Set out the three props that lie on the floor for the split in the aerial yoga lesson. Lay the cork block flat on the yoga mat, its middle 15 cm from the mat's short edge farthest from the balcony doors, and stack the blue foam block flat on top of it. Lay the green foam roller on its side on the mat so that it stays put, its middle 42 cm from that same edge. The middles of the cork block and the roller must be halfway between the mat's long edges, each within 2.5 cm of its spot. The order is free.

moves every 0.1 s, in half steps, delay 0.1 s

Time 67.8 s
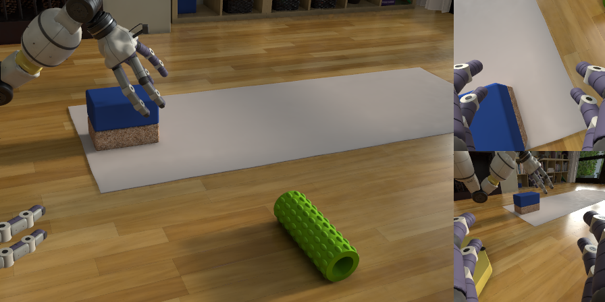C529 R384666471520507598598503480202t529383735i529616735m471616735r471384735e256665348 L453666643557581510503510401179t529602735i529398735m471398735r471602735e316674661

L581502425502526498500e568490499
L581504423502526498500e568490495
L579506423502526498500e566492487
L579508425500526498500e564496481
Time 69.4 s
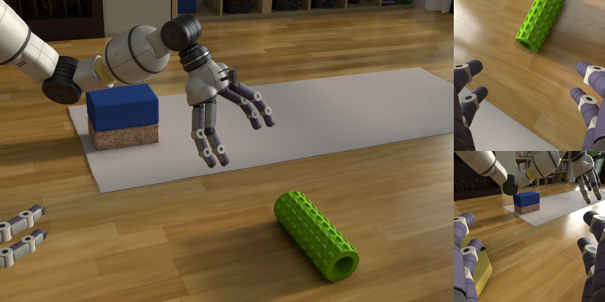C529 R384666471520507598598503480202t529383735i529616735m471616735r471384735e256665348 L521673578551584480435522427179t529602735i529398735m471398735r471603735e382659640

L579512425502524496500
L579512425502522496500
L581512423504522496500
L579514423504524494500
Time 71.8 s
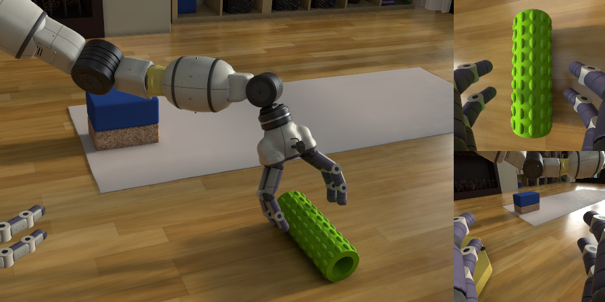C529 R384666471520507598598503479202t529383735i529616735m471616735r471384735e256665348 L566702538540585465411527463144t529588735i529419735m471419734r471585734e418631598

L508554504t500491500i500505500m500505500r500495500
L506538504t500491500r500496500
L502524502t500502500m500503500r500497500
L500512502t500499500i500508500m500508500r500491500
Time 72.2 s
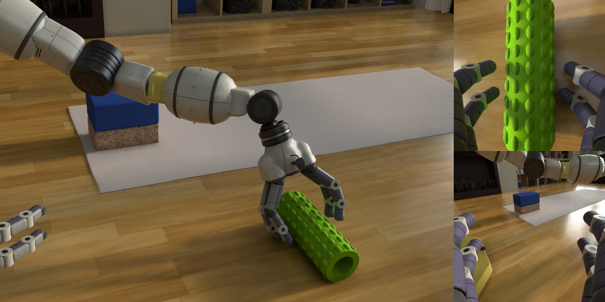C529 R384666471520507598598503479202t529383735i529616735m471616735r471384735e256665348 L567713538540585465411527463128t529578735i529424735m471424734r471576734e419630594

Lt500497500i500501500m500501500r500499500
L502500500t500496500i500503500m500503500r500498500
Lt500496500i500497500m500497500r500504500
hold
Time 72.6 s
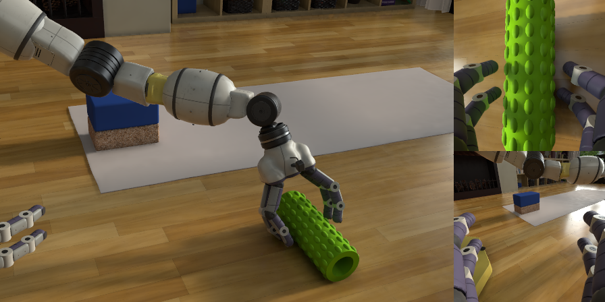C529 R384666471520507598598503479202t529383735i529616735m471616735r471384735e256665348 L567714538541585466412528463123t529577735i529428735m471428734r471572734e418631594

Lt500495500i500505500m500505500r500495500
Lt500495500i500505500m500505500r500495500
Lt500495500i500505500m500505500r500495500
Lt500495500i500505500m500505500r500495500
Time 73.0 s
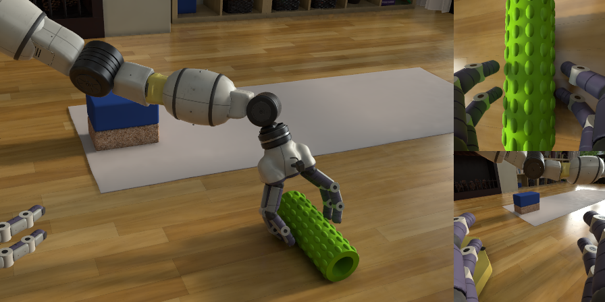C529 R384666471520507598598503479202t529383735i529616735m471616735r471384735e256665348 L567714538541585466412528463115t529571735i529431735m471431734r471570734e418631594

Lt500496500i500505500m500505500r500495500
Lt500495500i500505500m500505500r500495500
Lt500495500i500505500m500505500r500495500
Lt500495500i500505500m500505500r500495500
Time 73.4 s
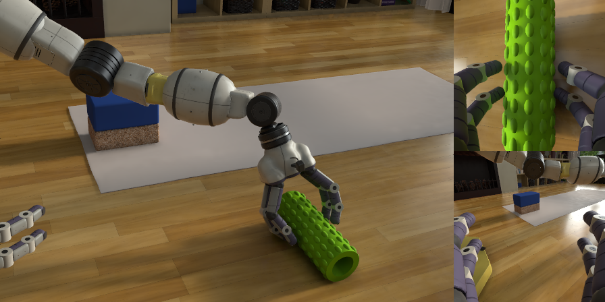C529 R384666471520507598598503479202t529383735i529616735m471616735r471384735e256665348 L567714538541585466412528462104t529566735i529436735m471436734r471565734e418631594

Lt500495500i500505500m500505500r500495500
Lt500495500i500505500m500505500r500495500
Lt500495500i500505500m500499500r500501500
Lt500495500i500501500m500499500r500501500
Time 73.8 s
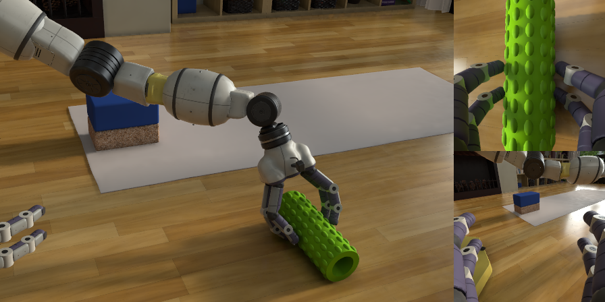C529 R384666471520507598598503479202t529383735i529616735m471616735r471384735e256665348 L567714538541585466412528462093t529560735i529441735m471439735r471561735e418631594

Lt500492499i500512499m500513499r500487499
Lt500483497i500525496m500527496r500474496
Lt500476495i500537492m500538492r500464493
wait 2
L498484504i500534492
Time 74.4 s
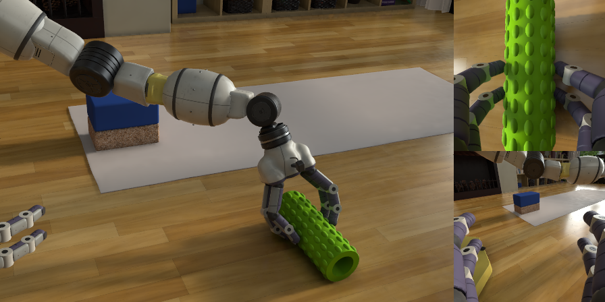C529 R384666471520507598598503479202t529383735i529616735m471616735r471384735e256665348 L567714538541585466412528462089t529558735i529443735m471441734r471560734e418631594

L496468510
L488452528e489516548
L473446546e481524568
L461452572
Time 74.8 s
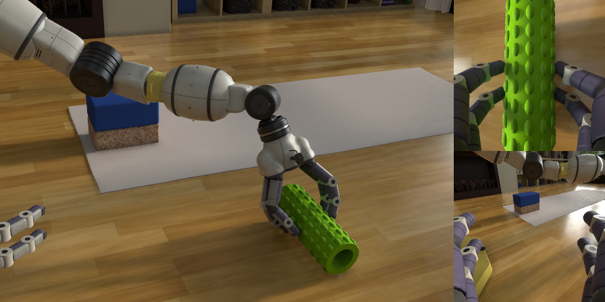C529 R384666470520507598598503479202t529383735i529616735m471616735r471384735e256665348 L566708541542585467412528462089t529558735i529443735m471441734r471560734e417633599

L455458588
L451472597
L451480597
L451484597
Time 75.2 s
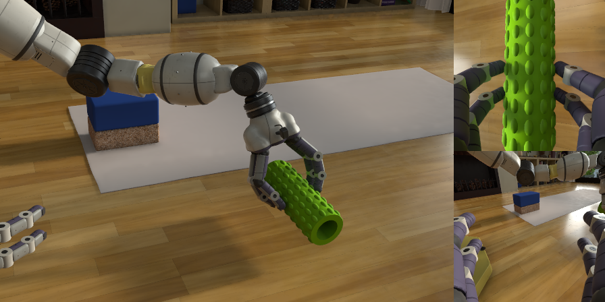C529 R384666470520507598598503479202t529383735i529616735m471616735r471384735e256665348 L558699556542585468412529462089t529558735i529443735m471441734r471560734e408642618

L447488601
L447490599e455514582
L449492601e453508581
L449494601
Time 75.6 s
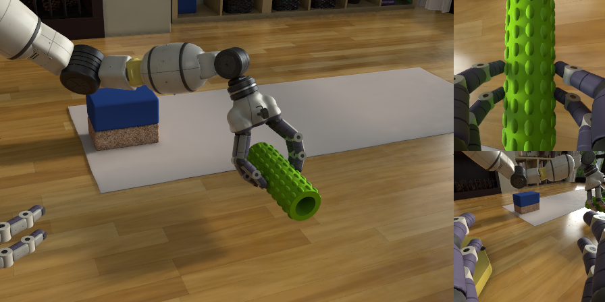C529 R384666470520507598598503479202t529383735i529616735m471616735r471384735e256665348 L547696577542584467412529462089t529558735i529443735m471441734r471560734e397647635

L447494601
L447496603
L449496599
L449498601
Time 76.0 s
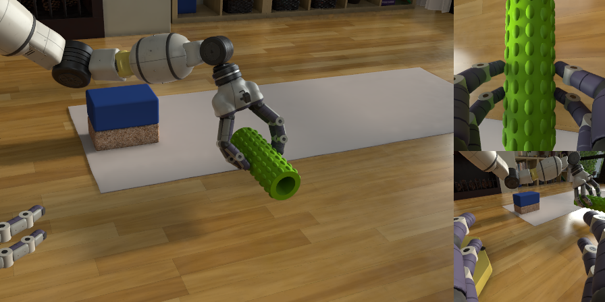C529 R384666470520507598598503479202t529383735i529616735m471616735r471384735e256665348 L535695598542584467412529462089t529558735i529443735m471441734r471560734e386649651

L447500601
L449500599
L447500601
L449500601
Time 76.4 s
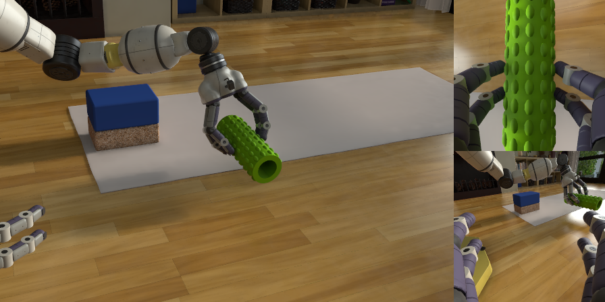C529 R384666470520507598598503479202t529383735i529616735m471616735r471384735e256665348 L523695622542584466412529462089t529558735i529443735m471441734r471560734e373649665

L447502603
L447502601
L447504601
L449504599
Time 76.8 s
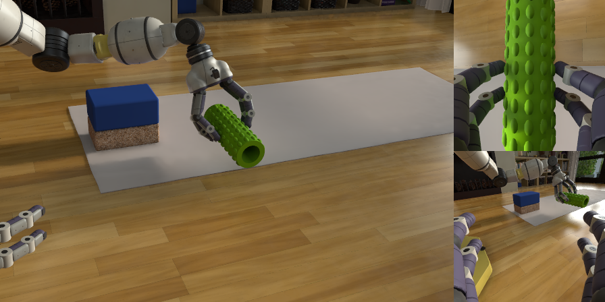C529 R384666470520507598598503479202t529383735i529616735m471616735r471384735e256665348 L511695644542584466412528463089t529558735i529443735m471441734r471560734e361647677

L449506599
L449508601
L449508597
L447510599
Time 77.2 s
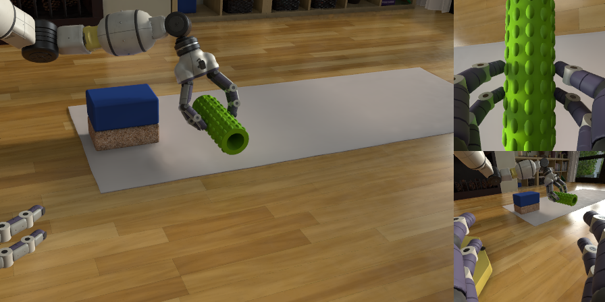C529 R384666470520507598598503479202t529383735i529616735m471616735r471384735e256665348 L500696665542584466412528463089t529558735i529443735m471441734r471560734e349643686

L449510597
L449516599
L449518599
L453522589
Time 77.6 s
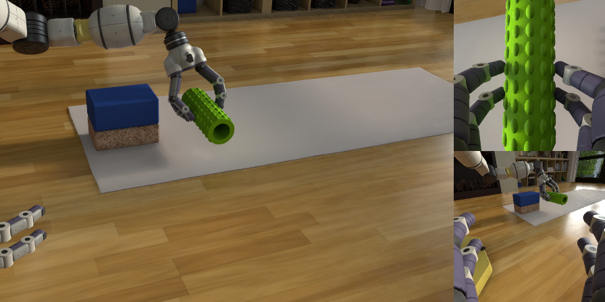C529 R384666470520507598598503479202t529383735i529616735m471616735r471384735e256665348 L489699687541584465412528463089t529558735i529443735m471441734r471560734e339639693

L457526582
L465530564
L475532548
L488528526
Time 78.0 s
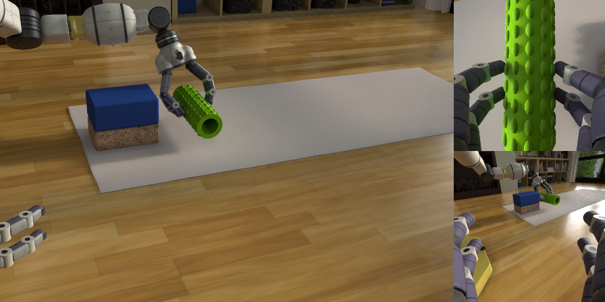C529 R384666470520507598598503479202t529383735i529616735m471616735r471384735e256665348 L480704703541584465412528463089t529558735i529443735m471441734r471560734e333637696

L494522512
L498512502
hold
hold
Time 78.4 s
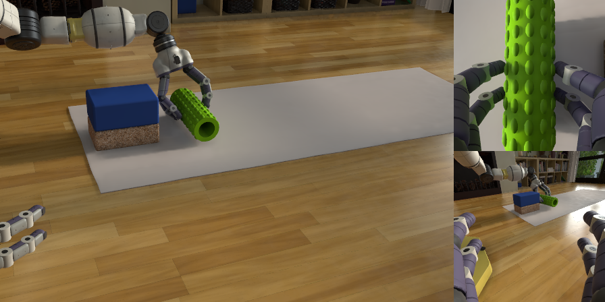C529 R384666471520507598598503479202t529383735i529616735m471616735r471384735e256665348 L477710708541584465412528463089t529558735i529443735m471441734r471560734e332638696

hold
hold
L502502500
L506506500
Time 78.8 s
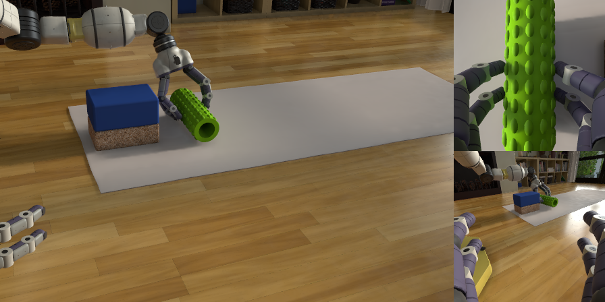C529 R384666471520507598598503479202t529383735i529616735m471616735r471384735e256665348 L477710708541585466412528463089t529558735i529443735m471441734r471560734e332638696

L504508500
L502508498
L500506500
L500508500
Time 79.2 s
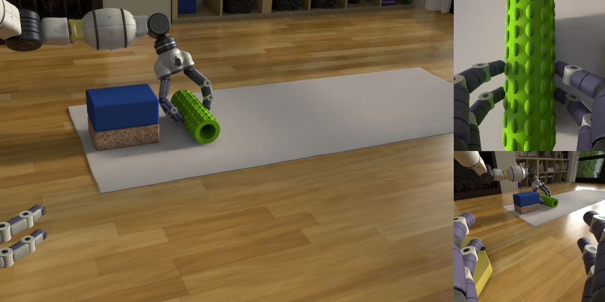C529 R384666471520507598598503479202t529383735i529616735m471616735r471384735e256665348 L478712708541585466411528463089t529558735i529443735m471441734r471560734e333638695

L500508500
L500508500
L500500500
hold
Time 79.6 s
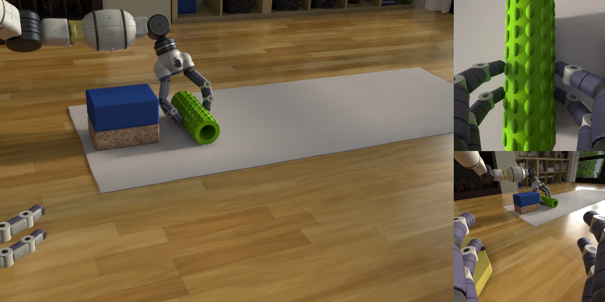C529 R384666471520507598598503479202t529383735i529616735m471616735r471384735e256665348 L478712708541584466412528463089t529558735i529443734m471441734r471560734e333639695

L500500500
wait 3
L500500498t500483497i500524496m500525496r500475496
Lt500495499i500507499m500507499r500493499
Lt500501500i500499500m500499500r500501500
Lt500503500i500497500m500497500r500503500
Lt500506500i500494500m500495500r500505500
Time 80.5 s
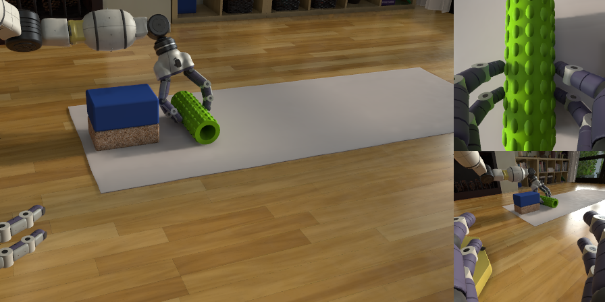C529 R384666471520507598598503479202t529383735i529616735m471616735r471384735e256665348 L478712708541585466412528462091t529559735i529442734m471440734r471561735e333639695

Lt500519500i500481500m500482500r500518500
Lt500519500i500479500m500481500r500520500
Lt500513500i500485500m500487500r500512500
Lt500503500i500495500m500496500
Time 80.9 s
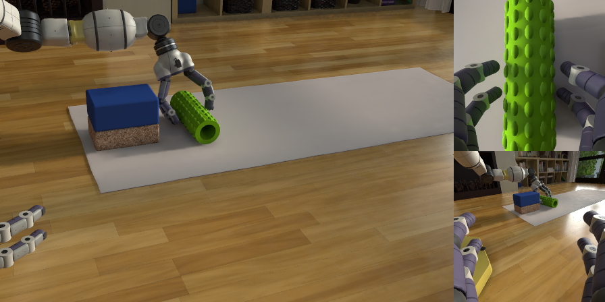C529 R384666470520507598598503479202t529383735i529616735m471616735r471384735e256665348 L478712707541585466412528462124t529575735i529426735m471425735r471576735e333639695

hold
Lr500499500
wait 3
L500486500
L500468502
L500444504
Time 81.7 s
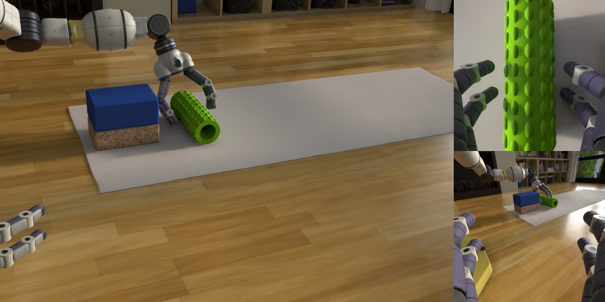C529 R384666471520507598598503479202t529383735i529616735m471616735r471384735e256665348 L478712708541585466412528462132t529578735i529421735m471421735r471579735e333638695

L500430504
L500410510
L500398518498498502500
L498398526
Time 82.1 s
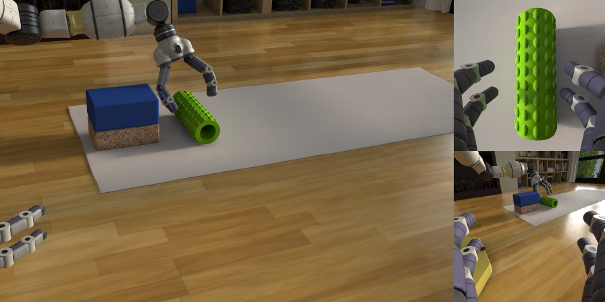C529 R384666471520507598598503479202t529383735i529616735m471616735r471384735e256665348 L478697709541585467412528462132t529578735i529421735m471421735r471579735e332633699

L498404536498498500500
L497416548498496500500
L497428552500494500500
L497442546500496500500
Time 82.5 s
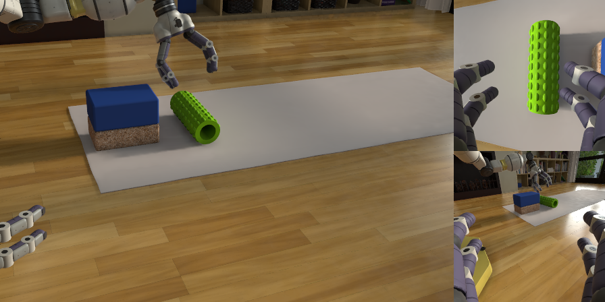C529 R384666471520507598598503479202t529383735i529616735m471616735r471384735e256665348 L478676716542585468413528459132t529578735i529421735m471421735r471579735e333624704

L498452536500496500500
L498468522
L500478512
hold
